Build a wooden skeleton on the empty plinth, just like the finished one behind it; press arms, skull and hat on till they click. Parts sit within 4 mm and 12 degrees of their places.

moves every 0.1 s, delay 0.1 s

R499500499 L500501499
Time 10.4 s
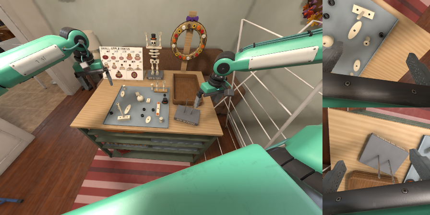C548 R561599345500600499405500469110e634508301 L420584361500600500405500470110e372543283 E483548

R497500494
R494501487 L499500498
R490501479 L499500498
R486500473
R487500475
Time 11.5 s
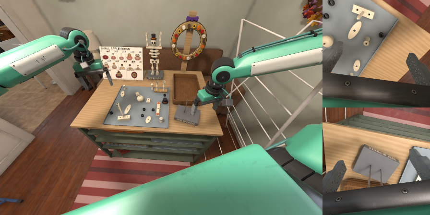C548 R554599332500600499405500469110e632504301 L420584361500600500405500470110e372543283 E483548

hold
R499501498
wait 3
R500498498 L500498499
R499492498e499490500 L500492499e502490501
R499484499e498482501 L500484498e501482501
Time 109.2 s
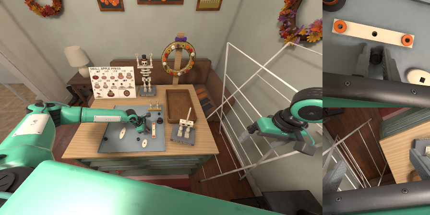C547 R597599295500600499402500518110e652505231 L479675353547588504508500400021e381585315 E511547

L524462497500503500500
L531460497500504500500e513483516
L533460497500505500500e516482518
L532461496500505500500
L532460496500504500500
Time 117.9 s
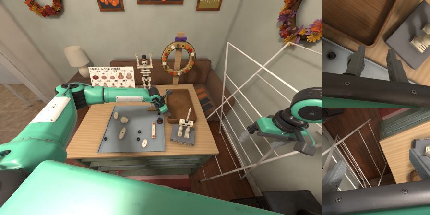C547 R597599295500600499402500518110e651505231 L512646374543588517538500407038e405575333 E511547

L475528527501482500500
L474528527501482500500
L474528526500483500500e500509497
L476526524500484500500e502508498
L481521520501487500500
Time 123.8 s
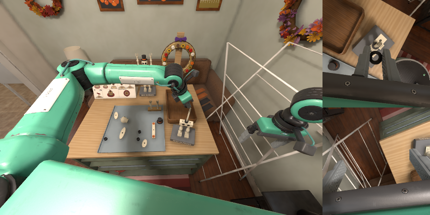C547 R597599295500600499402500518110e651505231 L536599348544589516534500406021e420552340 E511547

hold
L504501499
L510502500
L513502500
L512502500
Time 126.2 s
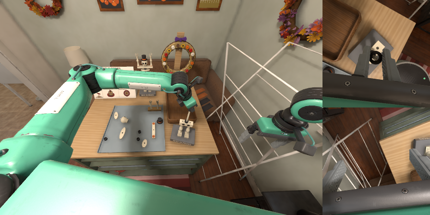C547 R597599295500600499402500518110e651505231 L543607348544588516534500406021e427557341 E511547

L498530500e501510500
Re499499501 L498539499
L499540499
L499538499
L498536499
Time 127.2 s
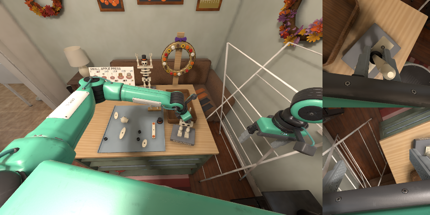C547 R597599295500600499402500518110e651505231 L543631348545588516534500406021e428570341 E511547

hold
L498504500500500501510
hold
hold
hold
hold
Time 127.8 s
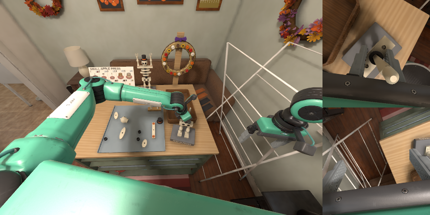C547 R597599295500600499402500518110e651505231 L543632348544589516534500406031e428570340 E511547

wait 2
L499500499
hold
L496494498
L491484496
L483476494500502499500
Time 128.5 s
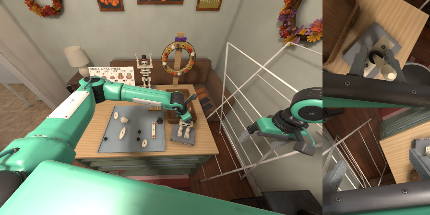C547 R597599295500600499402500518110e651505231 L543632348544589516534500406031e427569340 E511547

L476474492500506500500
L473481492500511500500
L475495492500515500500
L478508494500517500500
L480514495500519500500
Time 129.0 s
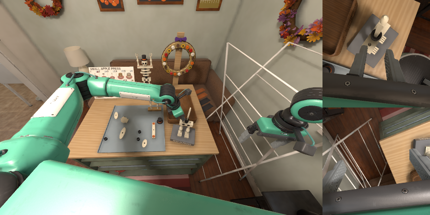C547 R597599295500600499402500518110e651505231 L532621345546588511523500403031e414564338 E511547

L481516496499519500500
L480517495499518500500
L480517495500518500500
L480517495500518500500
L481517495500518500500
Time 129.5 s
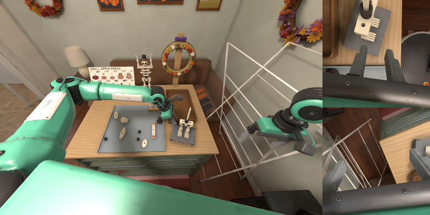C547 R597599295500600499402500518110e651505231 L521629342547588493485500401031e405568335 E511547

L481516495500518500500e491503496
L480516495500519500500
L480517495500519500500
L479517495500518500519
L480516496501518500500
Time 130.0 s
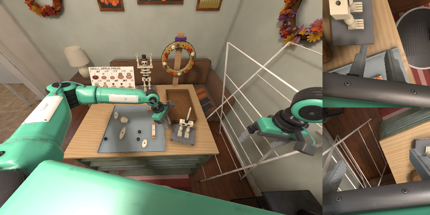C547 R597599295500600499402500518110e651505231 L511638339542588477452500412031e400572332 E511547

L480517496501518501500
L480517495500518501500
L480516496500518500500
L479517496500518500500
L479517496500518500500
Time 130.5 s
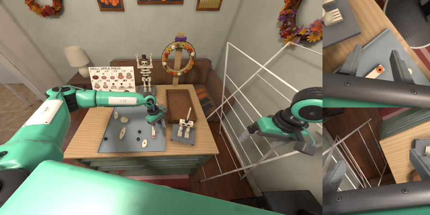C547 R597599295500600499402500518110e651505231 L500646337532588465425500433050e398576330 E511547

L479516496500518500500
L479516496500518501500e502500501
L479516496500518501500e504499502
L480516497500519500500
L479517497500518500500
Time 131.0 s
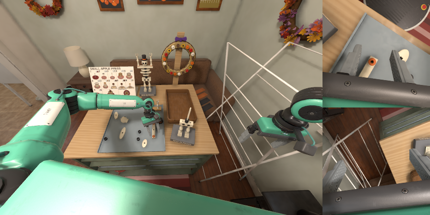C547 R597599295500600499402500518110e651505231 L489655335518588456407500462050e398578329 E511547

L479517496500518500500
L479516497501518500500
L479517497501518500500
L480516497500518501500
L482514498500515501500
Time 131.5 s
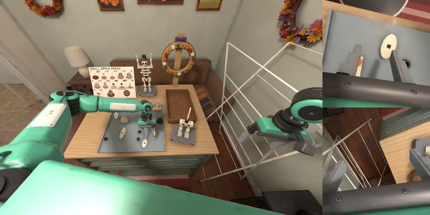C547 R597599295500600499402500518110e652505231 L478664334503588453400501496050e398581328 E511547

L487510499500511500500
L492506499500507500500
hold
hold
hold
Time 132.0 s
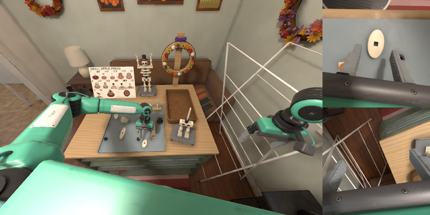C547 R597599295500600499402500518110e652505231 L472668333493588453401500514050e398582328 E511547

hold
hold
L500501499
hold
L500501499
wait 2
L498507493
L497514486
L497518485
L498518489
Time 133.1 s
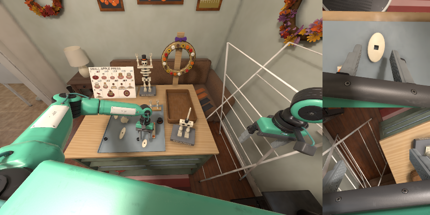C547 R597599295500600499402500518110e651505231 L472671330493588453401500514050e398583328 E511547

L499516494
L499513497
L499508499
hold
hold
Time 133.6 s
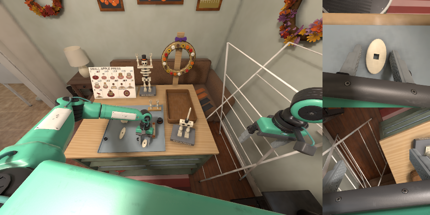C547 R597599295500600499402500518110e651505231 L472678328493588453401500514050e399587327 E511547

L499501499501500500472
hold
L500501500500500500500
hold
hold
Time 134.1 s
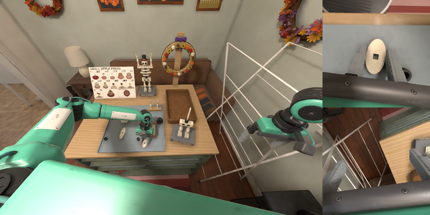C547 R597599295500600499402500518110e651505231 L472678328494588454401500514033e398587327 E511547

L499501499
L499499499
L501488499500499500500e498489503
L504475500500497500500
L513469502500491500500
L522467503500485500500
L527467504500482500500
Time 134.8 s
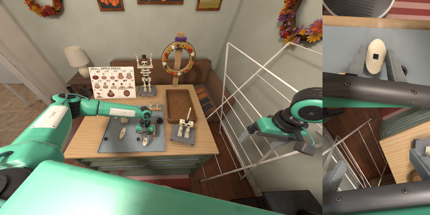C547 R597599295500600499402500518110e652505231 L474669328497589454400500507033e397582328 E511547

L528468504500482499500
L528468505500482499500
L528469505499481499500
L528469505499481500500e505486506
L528469505500482500500e507484507
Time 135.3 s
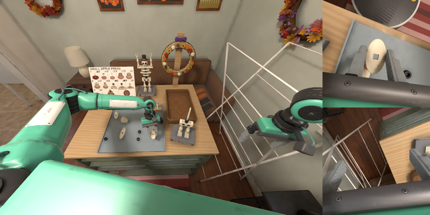C547 R597599295500600499402500518110e651505231 L489651331513588455404500473033e398577330 E511547

L528468505501482499500
L528468505500482499500
L527469505500482500500
L527469505500481500500
L527468506500481499500
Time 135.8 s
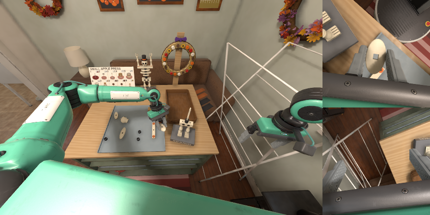C547 R597600295500600499402500518110e651505231 L505634335527588462418500442033e402571333 E511547

L527468506500481499500
L527468506500482500500e512480507
L527469506500482500500e516477508
L526469506500482500500
L527468506500481499500
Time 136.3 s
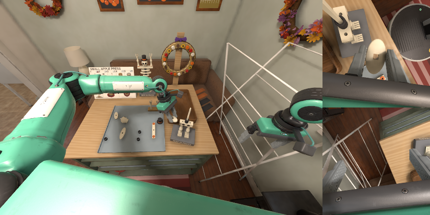C547 R597600295500600499402500518110e651506231 L518618338537588472440500420033e409561337 E511547

L526468506501481499500
L523471505501483500500
L518477504500487500500
L512485503500491499500
L505493502500495499500
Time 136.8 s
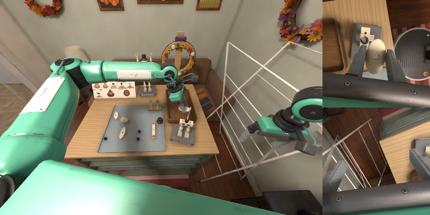C547 R597599295500600499402500518110e651505231 L532600342544589486470500405033e417550339 E511547

hold
hold
hold
hold
hold
hold
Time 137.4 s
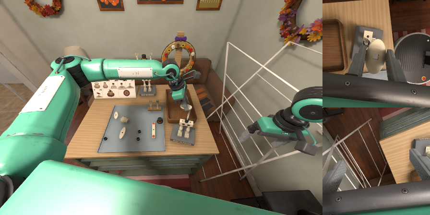C547 R597599295500600499402500518110e651505231 L535598343546588489476500403033e418549340 E511547

L498501498
hold
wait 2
L506501502
L512502505
L515502507
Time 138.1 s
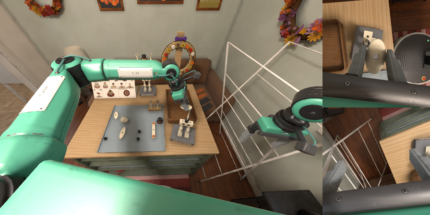C547 R597599295500600499402500518110e651505231 L536598343546588489476500403033e419549340 E511547

L514502506
L510503504
L506505502
L501506501
L499507500
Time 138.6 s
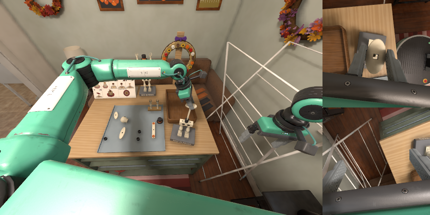C547 R597599295500600499402500518110e651505231 L542599346546588488476500403033e426550341 E511547

L499509499
L499511499
L499511499
L498510499
L498506499
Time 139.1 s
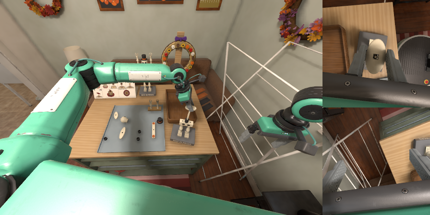C547 R597599295500600499402500518110e651505231 L543604347546588488476500403033e426553341 E511547

hold
L499501499
hold
L499503499
L499512499
L499524499e502508500
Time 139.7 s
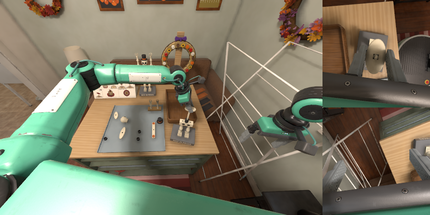C547 R597599295500600499402500518110e651505231 L542606347546588489476500403033e426554341 E511547

L498532499e502511500
L498535499
L498534499
L499528499
L499520499
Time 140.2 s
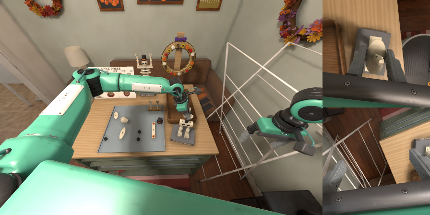C547 R597600295500600499402500518110e651505231 L542623347546588488476500403033e427562341 E511547

L499512499
hold
hold
hold
L499501499500500500510
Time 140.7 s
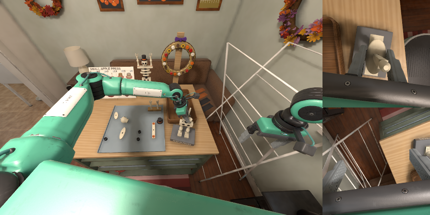C547 R597600295500600499402500518110e651505231 L543628347546588488476500403033e427565341 E511547

L499501499500500500508
hold
hold
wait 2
L493489501
L486478503
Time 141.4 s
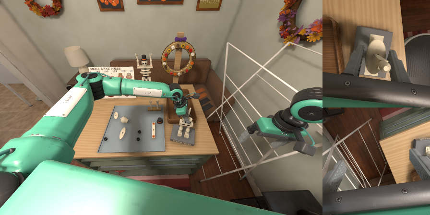C547 R597600295500600499402500518110e651505231 L543629346546588488476500403041e427565341 E511547

L478472504501499500500
L471476503500498500500
L463492503500497500500
L457512503500496500500
L455525503500496500500e462507487
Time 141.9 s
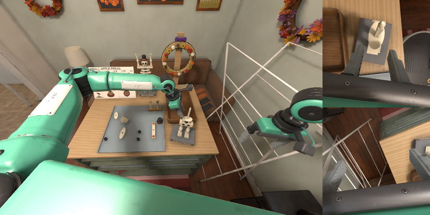C547 R597600295500600499402500518110e651505231 L530618349546588491479501402041e414560339 E511547

L456529502500495500500e465507486
L456530501499495500500e465509484
L457530501500495500500e465510482
L457531502500495500500e467509481
L457531502500495500497
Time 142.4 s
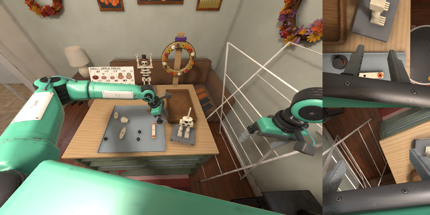C547 R597599295500600499402500518110e651505231 L509631349547588494487500401041e394565330 E511547

L456531502500495501500
L457531501500495501500
L458530501500495500500
L457530502500495500500
L457530502500495500500
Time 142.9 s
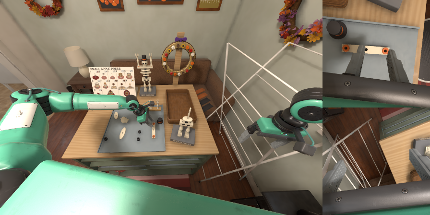C547 R597600295500600499402500518110e652505231 L484649351547588499497500400038e378571318 E511547

L458530501500495500500e480503480
L458531501500495500500e481500481
L460528502501496500500
L469522500500497500500
L480514500500498500500
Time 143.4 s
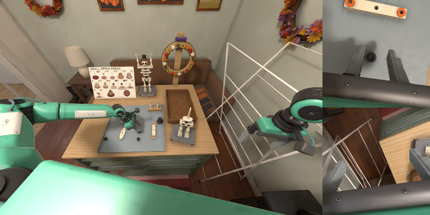C547 R597599295500600499402500518110e652505231 L461665351547588503506500400038e367573306 E511547

L491507500
L497502500
hold
hold
hold
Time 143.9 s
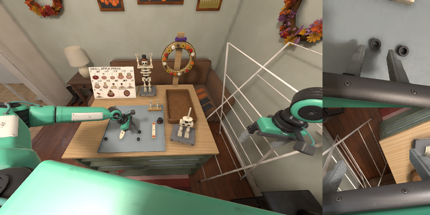C547 R597599295500600499402500518110e652505231 L456668352547588504508500400038e365574304 E511547

hold
hold
L501500500
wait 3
L507508500
L513515500500499500500
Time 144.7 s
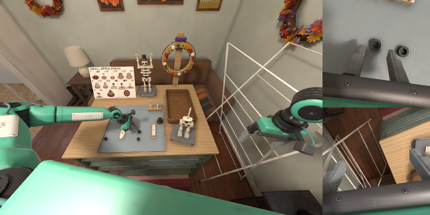C547 R597599295500600499402500518110e652505231 L456668352547588504508500400038e366574304 E511547

L514518500
L510517501
L506515500
L501513499
L500507499
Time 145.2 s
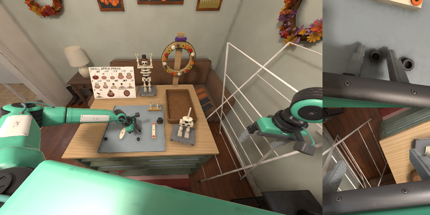C547 R597599295500600499402500518110e652505231 L461676352547588504509500400038e371579308 E511547

hold
hold
L500501499501500500472
hold
hold
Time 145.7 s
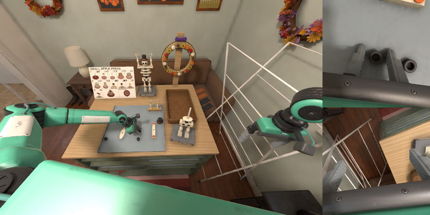C547 R597599295500600499402500518110e652505231 L462678353547588505509500400026e371580309 E511547

hold
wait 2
L500498500
L501488500
L504477499
L516468498e501484506
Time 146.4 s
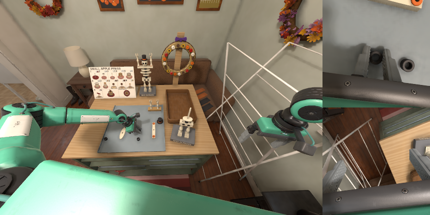C547 R597599295500600499402500518110e652505231 L462676353547588505509500400022e371579308 E511547

L529464496
L537464496
L538465495499500500500
L538464496
L537464496
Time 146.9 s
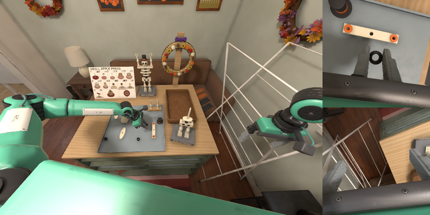C547 R597600295500600499402500518110e652505231 L478655351547588504509500400022e374573314 E511547

L538465496
L538465495e524485521
L537465496
L536465496
L537465495
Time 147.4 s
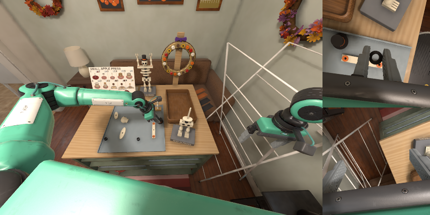C547 R597599295500600499402500518110e651505231 L497638350547588504509500400022e385567324 E511547

L537464495
L537464496
L537465496e534479517
L537465495
L536465495
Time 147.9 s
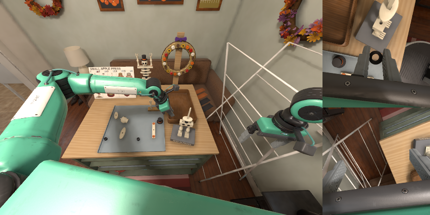C547 R597599295500600499402500518110e651505231 L519616348547588504509500400022e401559334 E511547

L536465495
L534468496
L526475497
L517483497
L507492498
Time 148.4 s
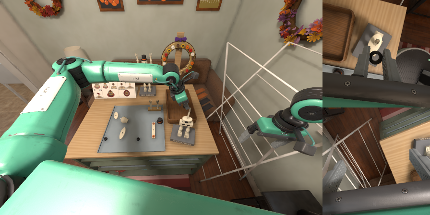C547 R597599295500600499402500518110e651505231 L536600347546588504508500400022e418550340 E511547

L500498499
hold
hold
hold
hold
hold
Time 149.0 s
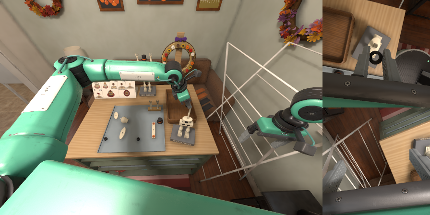C547 R597599295500600499402500518110e651505231 L538598347547588504509500400022e420549340 E511547

L498501499
hold
L498501499
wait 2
L508502500
L516503500
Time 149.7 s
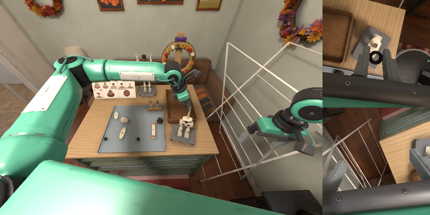C547 R597599295500600499402500518110e651505231 L537599347547588504508500400022e420549340 E511547

L514504500
L506505500
L500506500
L498507499
L498509499
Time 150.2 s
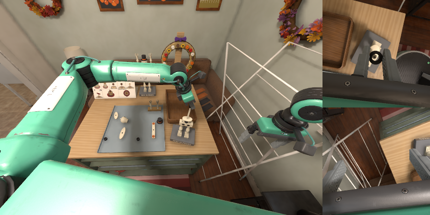C547 R597599295500600499402500518110e651505231 L543601347547588504508500400022e425550341 E511547

L499510499
L499511499
L499511499e501499500
L499507499e501497500
L499502499e500498500
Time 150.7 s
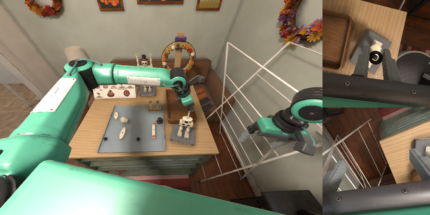C547 R597599295500600499402500518110e651505231 L543606347547588504509500400022e425552341 E511547

Le500498500
Re499495503
hold
hold
hold
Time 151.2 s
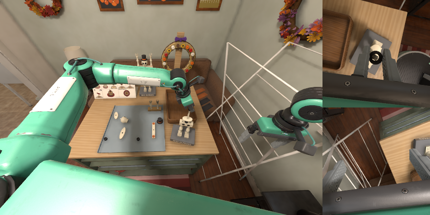C547 R597599295500600499402500518110e651505231 L543606347547588504509500400022e426551341 E511547

hold
hold
L498500499
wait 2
L499500499
hold
L499509499
L498526499
